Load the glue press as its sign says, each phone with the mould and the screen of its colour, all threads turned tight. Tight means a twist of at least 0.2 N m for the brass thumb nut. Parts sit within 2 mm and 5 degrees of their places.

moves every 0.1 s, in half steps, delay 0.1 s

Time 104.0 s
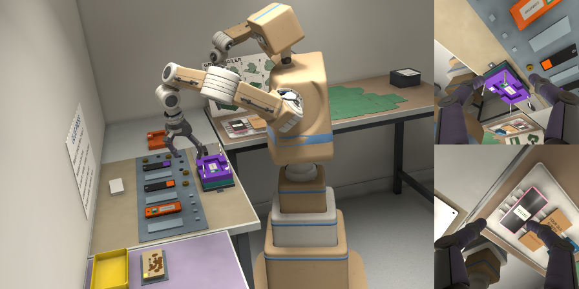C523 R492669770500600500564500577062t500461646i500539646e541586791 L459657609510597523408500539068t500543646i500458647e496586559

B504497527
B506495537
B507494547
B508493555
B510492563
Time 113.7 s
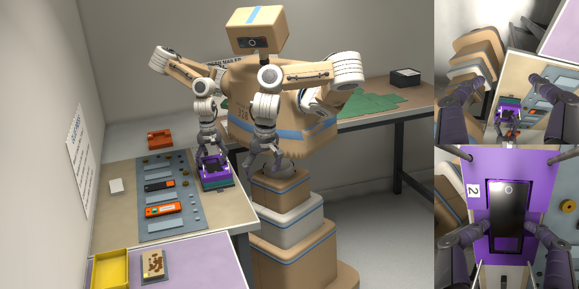C523 R476688651500600500402500482052t500466646i500535647e442590683 L518657560489597522411500455068t500543646i500458647e580586557

Rt500496500
Ri500501500
R500494502
R500472504
R498444504500502500500
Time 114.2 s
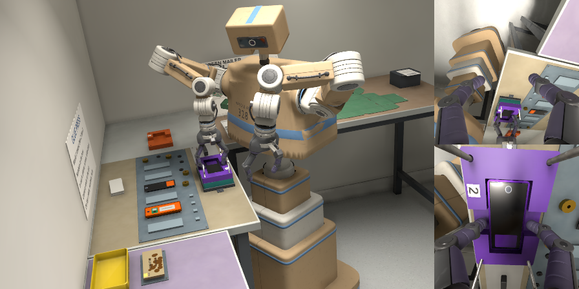C523 R476688651500600500402500482061t500461646i500539647e442588684 L518657560489597522411500455068t500543646i500458647e580586557

R488416509500516500500
R477404513500536500500
R457426522500562500500e490466567
R439460527500584500500e477488561
R434486532500592500500e469506552
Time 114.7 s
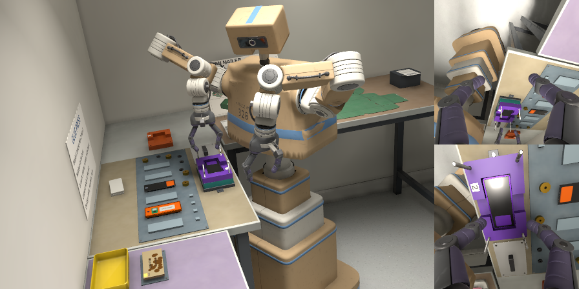C523 R471669654500600499400500508061t500461646i500539647e442579697 L518657560489597522411500455068t500543646i500458647e580586557

R432496532500596500500e468512548
R432500532502594500500
R430500534502594500500
R426498536500596502500
R422498536500598502500e487504551
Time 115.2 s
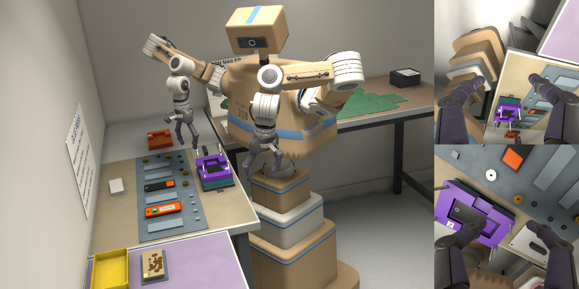C523 R451668662501600500449501586061t500461646i500539647e432583714 L518657560489597522411500455068t500543646i500458647e581586557

R420500536500594502500e495500548
R416498539500594502500e490510547
R408498543500596500500e486516543
R404498543500596500500e494506536
R400500545500596502500e495508528
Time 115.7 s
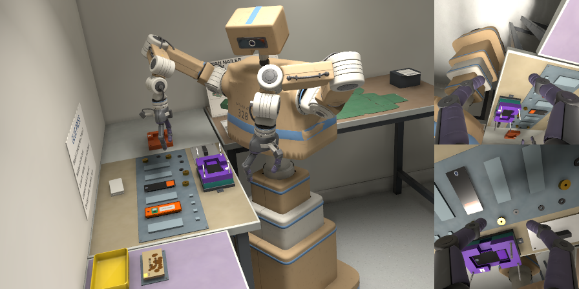C523 R428668672501600499534500594061t500461646i500539647e430585727 L518657560489597522411500455068t500543646i500458647e581586557

R400500545502594502500e491516521
R396498546502592502500e489520511
R402498543502582502500e490518501
R416498539500568502500e492514494
R430498532500556504500
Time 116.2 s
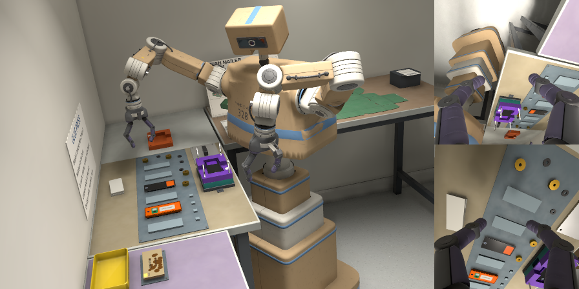C523 R402669684501600500592499540061t500461646i500539647e427589731 L518657560489597522411500455068t500543646i500458647e581586557

R449498523502540504500
R469498514502526502500
R486498507500512502500
hold
hold
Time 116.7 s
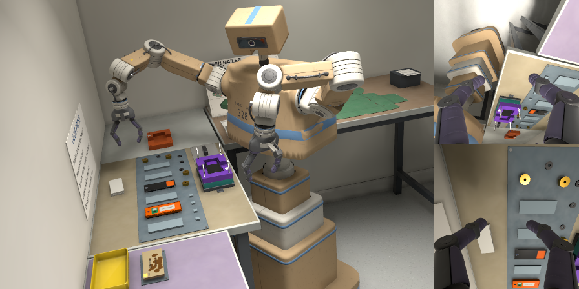C523 R392669688500600500599500514061t500461646i500539647e426591730 L518657560489597522411500455068t500543646i500458647e581586557

R502496500
R502496500500500500500
B502502506
R502498502 B507509520
B513518537
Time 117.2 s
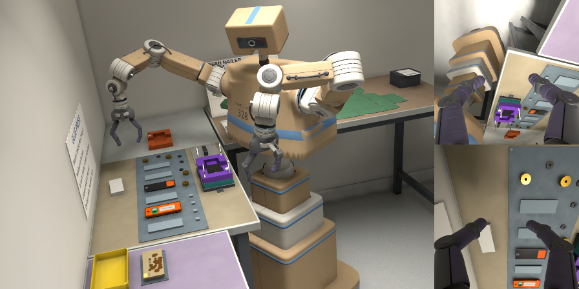C523 R391669686500600499599500515061t500461646i500539647e425591725 L519657560489597522411500454068t500543646i500458647e583586556

B517525549
B517525551
B514520542
B508511522
hold
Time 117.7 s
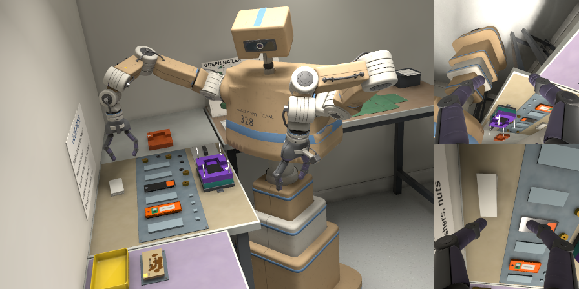C523 R394668648500600500595500530061t500461646i500539647e421591695 L540658543485597521420500440068t500543646i500458647e603586551

hold
hold
hold
hold
hold
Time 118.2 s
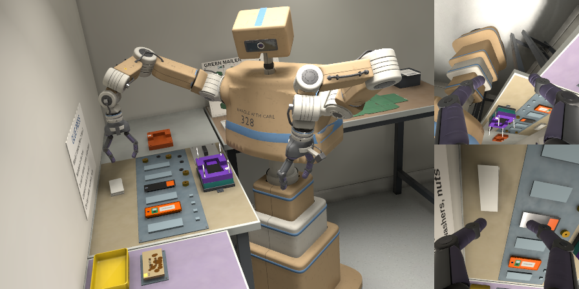C523 R394669648500600500595500531061t500461646i500539647e421591695 L540657543485597520420500440068t500543646i500458647e602586551

hold
R486520507t500501500i500499500
R471544512t500503500i500495500
R457566516t500501500i500499500
R451574519
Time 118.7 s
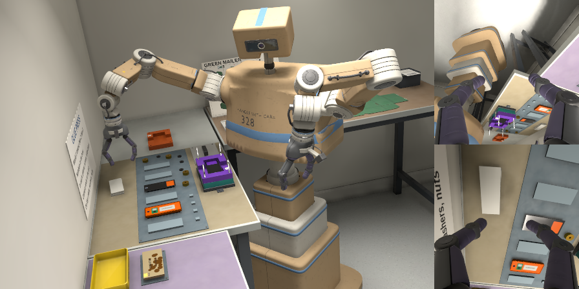C523 R389675650500600500595500531058t500462646i500537647e419596694 L540657543485597520420500440068t500543646i500458647e602586551

R455572518
R465562514
R478542509
R490528507
R498514504
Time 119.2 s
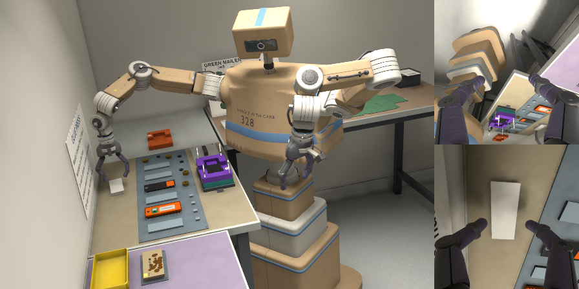C523 R380691653500600500595500531059t500462646i500537647e416604692 L540657543485597520420500440068t500543646i500458647e602586551

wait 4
R502496500
hold
R504496500
hold
hold
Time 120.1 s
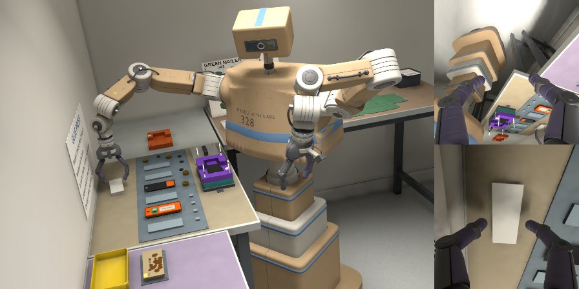C523 R380693653500600500595500531059t500462646i500537647e415605692 L540657543485597520420500440068t500543646i500458647e602586551

hold
R500514500500502500500e495522488
R500528500500504500500e491536488
R502530502e493530490
R502520502e497516490
Re499510490
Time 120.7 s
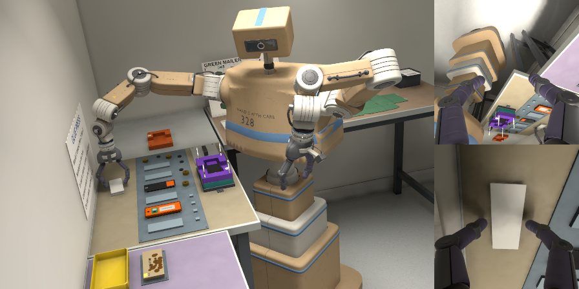C523 R379698653500600500596500529059t500462646i500537647e414610691 L540657543485597520420500440068t500543646i500458647e602586551

hold
hold
R502498500t500505500i500495500
hold
Rt500505500i500495500
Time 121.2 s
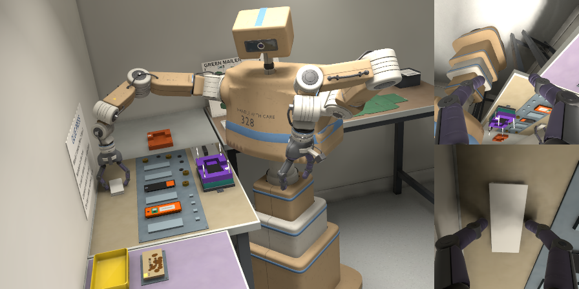C523 R379699652500600500596500529053t500465646i500535647e414610691 L540657543485597520420500440068t500543646i500458647e602586551

Rt500505500i500495500
Rt500505500i500495500
Rt500501500i500499500
Rt500503499i500494499
Rt500506498i500489497
R504494502
R504486502t500507499i500489498
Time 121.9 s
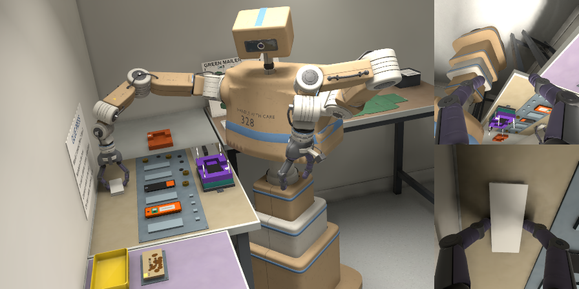C523 R379699652500600500596500529046t500469646i500531646e414610691 L540657543485597520420500440068t500543646i500458647e602586551

R506470500i500490498
R510448499
R532432492500498500500
R567424484
R597436475502496500500e513460513
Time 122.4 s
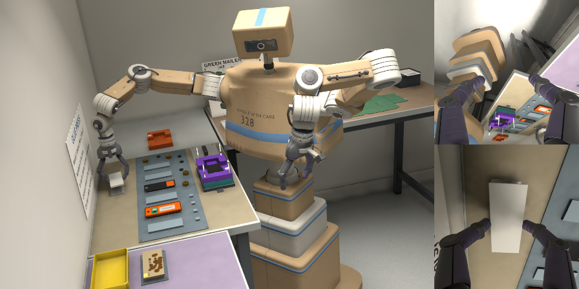C523 R382690652500600500596500529045t500469646i500531646e415605693 L540657543485597520420500440068t500543646i500458647e602586551

R619456470502494500500e514462505
R626472467500492498500e514468495
R630478467500490498500e517464483
R630480467500490498500e518468469
R632480467500490496500e520472459
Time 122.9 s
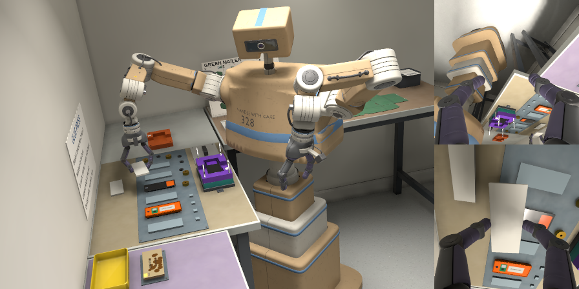C523 R414678643498600500593501536045t500469646i500531646e420593694 L540657543485597520420500440068t500543646i500458647e602586551

R636478467500488496500
R632478467500486498500
R632480465500484498500
R632480465502484496500
R636480467502480496500e554470423
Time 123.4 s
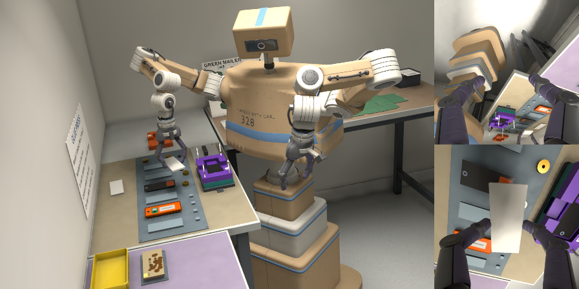C523 R448673633498600500588501547045t500469646i500531646e428586678 L540657543485597520420500440068t500543646i500458647e602586551

R632480467500478496500
R632478467500476498500
R632478467500474498500
R629480469500474496500
R621482472500476496500e583488445
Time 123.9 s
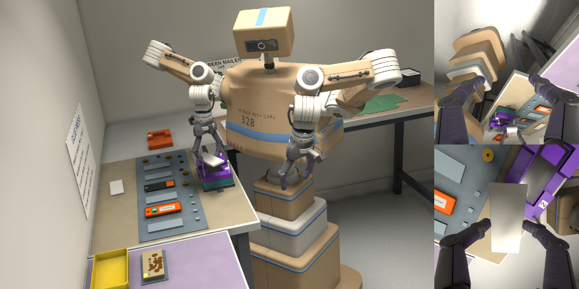C523 R482668624498600500576501564045t500469646i500531646e448580658 L540657543485597520420500440068t500543646i500458647e602586551

R605488474500478498500e580490456
R587494479500480498500
R561502487500486498500
R536510494
R516512499498498498500
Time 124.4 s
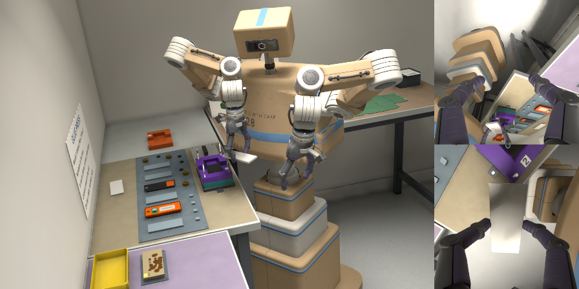C523 R505667618499600501565500576045t500469646i500531646e464579649 L540657543485597520420500440068t500543646i500458647e602586551

hold
hold
hold
hold
hold
R498498504
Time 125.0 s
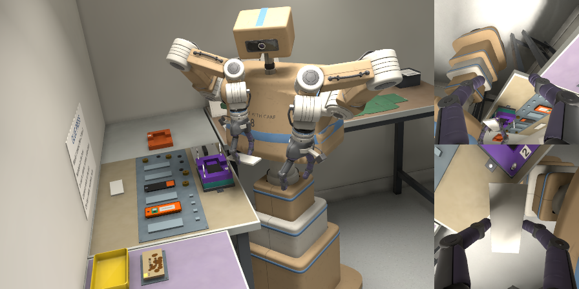C523 R506669617500600500565500576045t500469646i500531646e464580649 L540657543485597520420500440068t500543646i500458647e602586551

R496498504
hold
hold
hold
B500500497
B501500489
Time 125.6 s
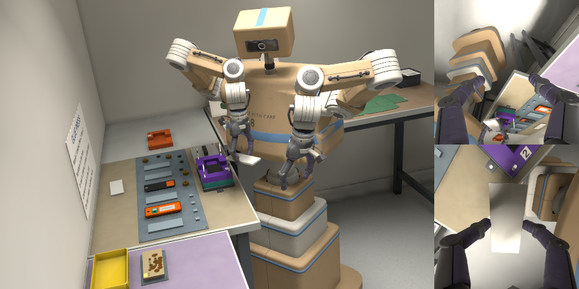C523 R506669618500600500565500576045t500469646i500531646e464580649 L540657543485597520420500441068t500543646i500458647e602586551

R500498504 B502499477
B503498465
B504498453
B505497442
B505497435
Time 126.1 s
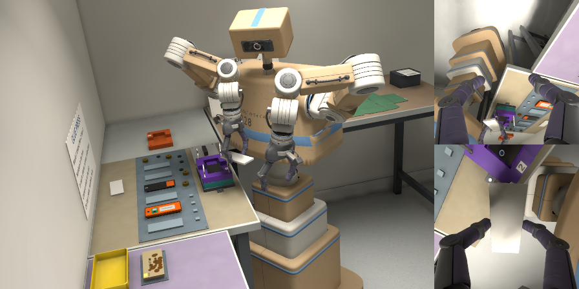C523 R499669622500600500573500568045t500469646i500531646e461580656 L524657544488597522413500450068t500543646i500458647e589586545

B506496428
B507496424
B507496421
B506496420
B506496422
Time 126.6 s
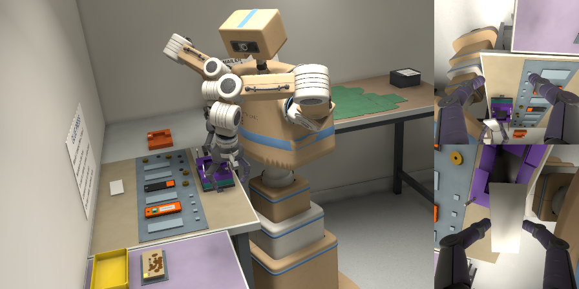C523 R485669636500600500590500543045t500469646i500531646e459580682 L486657554495597525402500479068t500543646i500458647e545586535

B506496428
B506497433
B505497442
B504497450
B503498461
